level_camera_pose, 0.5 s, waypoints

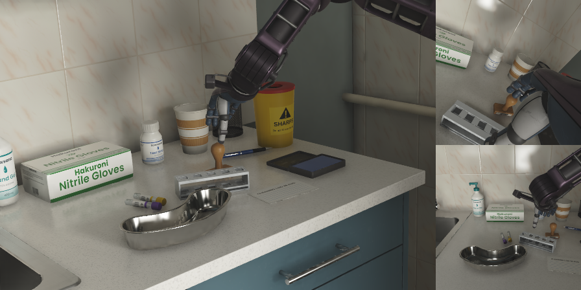R -28 392 1403, -26 96 11, -24 -18 95, 70, tips 13 -2 105, 17 81 105, 4 81 106, -11 81 102, -24 82 89. Camera 534, -2 29 96, 100 6 0
R493598601474596511476482595070t500500500i500500500m500500500r500500500l500500500

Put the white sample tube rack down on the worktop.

done
